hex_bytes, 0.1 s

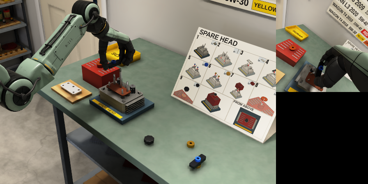R -91 601 1178, 0 100 0, 72 0 69, 60, tips 20 15 149, 27 97 150, 5 92 150, -16 89 146. Base. Camera 785, 0 53 85, 100 0 0

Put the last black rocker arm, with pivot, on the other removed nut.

7868027AD8008008009D380682E7F97F67DC7F78007EA801800800800800800800
